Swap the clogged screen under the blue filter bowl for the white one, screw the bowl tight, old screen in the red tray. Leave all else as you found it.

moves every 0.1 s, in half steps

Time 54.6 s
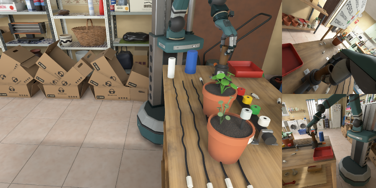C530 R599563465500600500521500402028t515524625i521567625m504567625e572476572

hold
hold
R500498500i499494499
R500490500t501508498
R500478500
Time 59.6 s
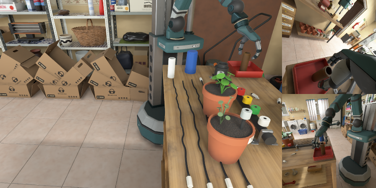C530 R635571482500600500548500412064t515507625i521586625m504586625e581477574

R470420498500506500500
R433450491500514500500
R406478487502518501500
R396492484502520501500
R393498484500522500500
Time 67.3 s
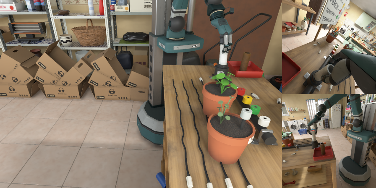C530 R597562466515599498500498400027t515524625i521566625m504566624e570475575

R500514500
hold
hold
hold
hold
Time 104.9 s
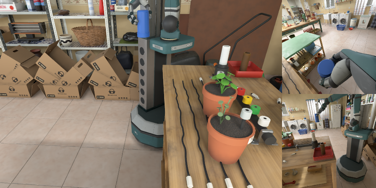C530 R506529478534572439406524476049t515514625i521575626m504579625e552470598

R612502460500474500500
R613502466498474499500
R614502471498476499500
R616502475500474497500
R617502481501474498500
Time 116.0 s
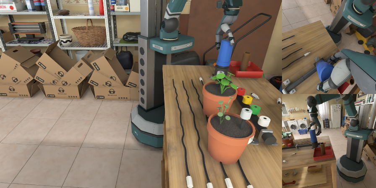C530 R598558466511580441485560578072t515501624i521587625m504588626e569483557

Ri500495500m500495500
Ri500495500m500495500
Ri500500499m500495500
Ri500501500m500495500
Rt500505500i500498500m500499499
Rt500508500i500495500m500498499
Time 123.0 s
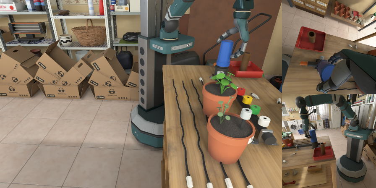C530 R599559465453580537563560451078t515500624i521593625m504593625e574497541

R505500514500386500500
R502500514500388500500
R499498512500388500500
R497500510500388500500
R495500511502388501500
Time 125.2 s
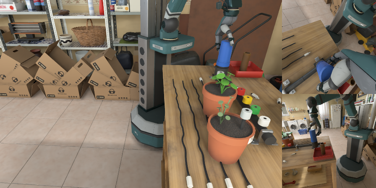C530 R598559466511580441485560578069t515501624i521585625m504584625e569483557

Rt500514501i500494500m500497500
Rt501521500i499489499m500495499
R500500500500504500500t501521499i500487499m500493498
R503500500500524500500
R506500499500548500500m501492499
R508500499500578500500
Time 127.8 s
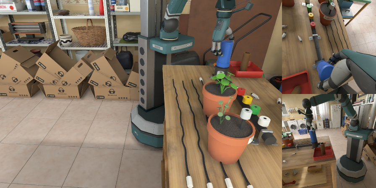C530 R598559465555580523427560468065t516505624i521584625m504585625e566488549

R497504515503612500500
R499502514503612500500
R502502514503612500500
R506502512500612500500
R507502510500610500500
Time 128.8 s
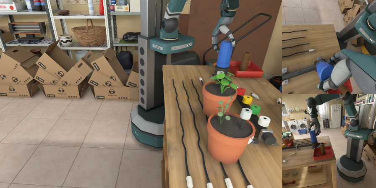C530 R598560466530580448460560570065t516504624i521583625m504584625e568483557

Rt500520499i499490499m501494499
hold
Rt500515500i499492500m501495500
Rt500505500i500497500m500498500
Rt500499500i500501500m500501500
Rt500497500i500503500m500504500
R501500498t500496500i500505500m500506500
Rt500496500i500511500m500509500
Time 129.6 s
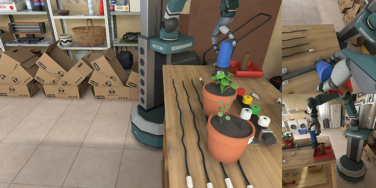C530 R598560466530580448460560570073t515499624i521587625m504588625e568483557

Ri500508500
Rt500502500
R500500500500492500500i499500500
R495500496500452500500i500499500
R491500491500410500500
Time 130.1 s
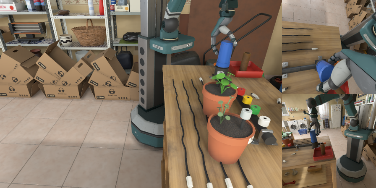C530 R598560466542580457445560558078t515500624i521593625m503593625e567483557

R490500490500392500500
R495500489500388500500
R498500489500386500500
R499500487498386499500
R501500488498388499500
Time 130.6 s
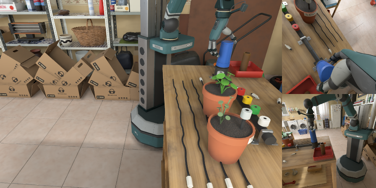C530 R597560465558580515423560480078t515500624i521593625m504593625e566486552

R505500489500388500500
R507500490500388500500
R509500491500388500500
R511500495500388500500
R512502497498388499500
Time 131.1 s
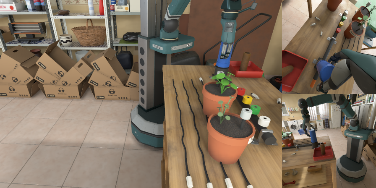C530 R598560464521580557471560426078t515500624i521593625m504593625e568493543

R513502499500388500500
R512500501500386500500
R512500504500386500500
R510500507500388500500
R509500509500388500500
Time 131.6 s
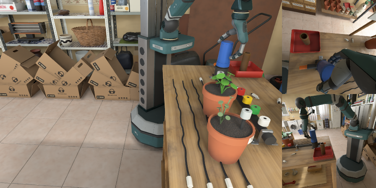C530 R599560465461580546552560439078t515500624i521593625m504593625e573498540

R507498510500388500500
R503500512500388500500
R502500514500388500500
R499500512500388500500
R497500510500388500500
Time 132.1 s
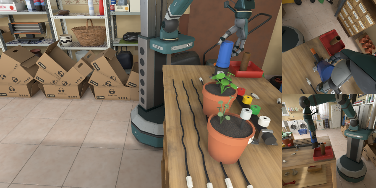C530 R599560465443580482577560523078t515500624i521593625m504593625e575493546

R495500511500388500500
R492498511502386501500
R490498507502386501500
R489500505500388500500
R488500503500388500500
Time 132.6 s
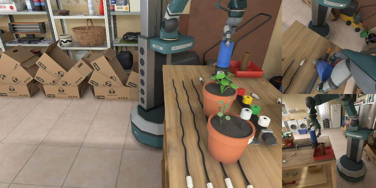C530 R598560466487580441517560578078t515500624i521593625m504593625e571486554

R489500502500396500500
R494500501500434500500
hold
R500500500
R498500499500500500500
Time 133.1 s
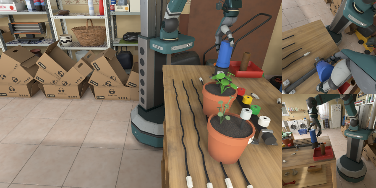C530 R598560466511580441485560578078t515500624i521593625m504593625e569483557

hold
R500500500
Rt500507500i500495500m501495500
hold
Rt500502500i500495500m500495500
Ri500495500m500495500
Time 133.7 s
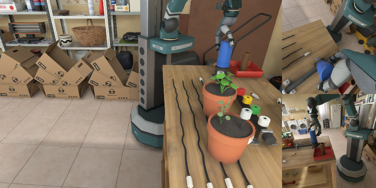C530 R598560466511580441485560578070t515502624i521587625m504587625e569484557

Ri500495500m500495500
Ri500499500m500495500
Rt500503501i500499500m500499500
Rt500511501i500495500m500499500
Rt501518500i500490500m500496499
Rt501523499i499487499m500494499
R500500500500504500500m500493499
R503500502500524500500i499487499
R506500502500548500500
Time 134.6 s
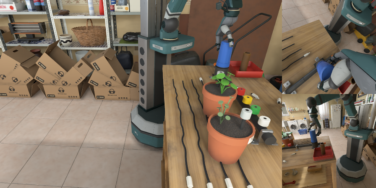C530 R598560466507580441491560580066t515505624i521585625m504585625e570484556

R510500500500578500500
R511500498498602499500t501520499
R512502497497610500500
R510502493497614500500
R510502490497614500500
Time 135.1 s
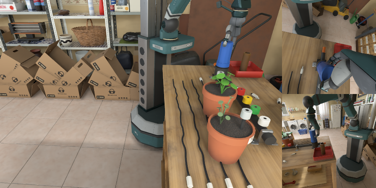C530 R599560466457580459557560557065t514505624i521584625m504586625e574489550

R507502487497614500500
R502502487497612500500
R499502487497612500500
R495502486498614499500
R492502487498612499500
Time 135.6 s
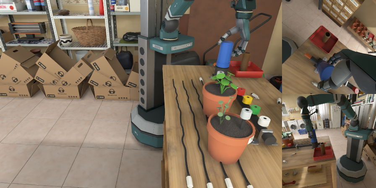C530 R600560465442580517577560477065t515505624i521585625m504586625e575496542

R491502489500612500500
R487502491500614500500
R486502492502614501500
R485502497503612500500
R484502498503612500500
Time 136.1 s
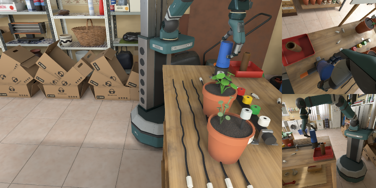C530 R599560464481580556526560424065t515506624i522585625m504586625e571496541

R483502503503614500500
R484502506503614500500
R484502508503614500500
R487502511503612500500
R489502512503612500500
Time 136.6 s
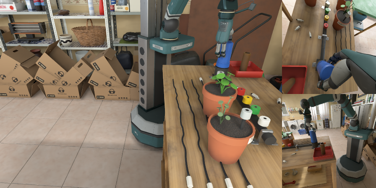C530 R598560464545580539441560446065t516506624i522585625m504586625e566489547

R492502514503612500500
R496502516503614500500
R498502516503614500500
R501502516503612500500t498518499m501492499
R504502515500612500500
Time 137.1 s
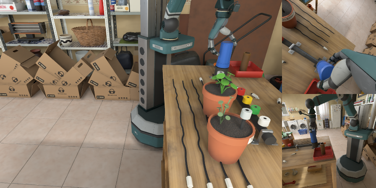C530 R598560465559580486422560518065t517505624i522585625m504586625e566484555

R505502514500608500500
R507502510500590500500
R507502507500564500500
R504502505498534499500
R500502503498512499500
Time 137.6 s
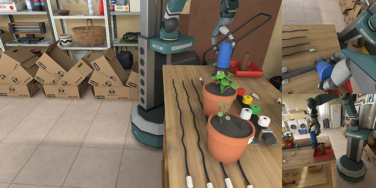C530 R598560466531580449458560569065t515504624i522584625m504585625e568483557

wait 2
Rt500515500i499492500m500495500
Rt500505500i500497500m500498500
R502500501t500499500i500501500m500501500
Rt500497500i500503500m500504500
Rt500496500i500505500m500506500
Rt500496500i499510500m500508500
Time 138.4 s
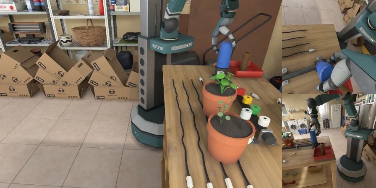C530 R598561466530580448460560570072t515500624i522587625m504588625e568483557

Ri499509500m500505500
Rt500501500i499504500
R498500499500492500500
R495500496500452500500t500503500i500498500
R492500494500410500500
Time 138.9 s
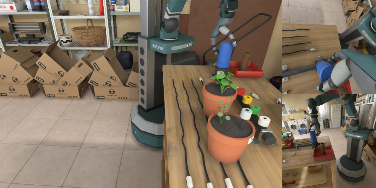C530 R598561466534580450455560566079t515499624i521594625m504592625e567483557

R491500491500392500500
R494500488500388500500
R497500488500386500500
R499500487500388500500
R504500488498388499500
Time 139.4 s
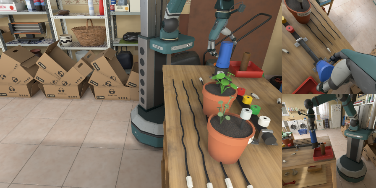C530 R597560465560580503420560497077t515501624i521593625m504592625e566486552

R505500489498388499500
R507500490500388500500
R509500491500386500500
R512502494498386499500
R511500498500388500500
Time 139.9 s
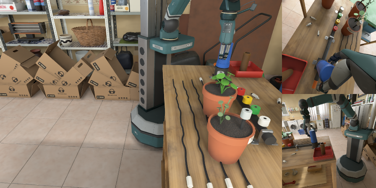C530 R598561464521580556472560425077t515501624i521593625m504592625e568493543

R513500499500388500500
R512500501500388500500
R512500504500388500500
R510500507500388500500
R509500509500386500500
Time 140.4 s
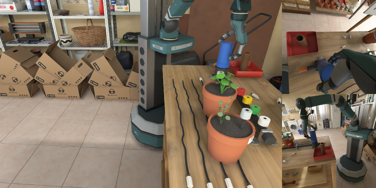C530 R599561465461580546551560439077t515501624i521593625m504592625e573498540

R507500510500388500500
R503500512500388500500
R501500513500386500500
R499498512500388500500
R498500513500388500500
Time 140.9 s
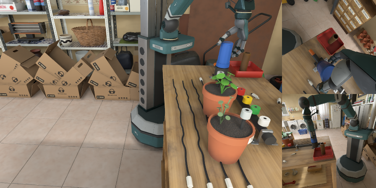C530 R599561465441580489579560515077t515501624i521593625m504592625e575493546

R495500511500386500500
R493498510502388501500
R490500507502388501500
R489500505500388500500
R488500503500388500500
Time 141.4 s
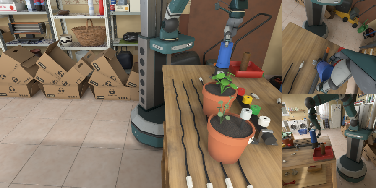C530 R599561466481580443525560576077t515501624i521593625m504592625e571486554

R489500502500394500500
R493500500500434500500
hold
Rt500500501
R502500501500500500500
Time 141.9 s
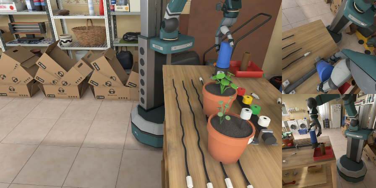C530 R598561466511580441485560578078t515500624i521593625m504592625e569484557

hold
R500500500i500495500m500495500
Rt500499500
Ri500495500m500495500
Ri500495500m500495500
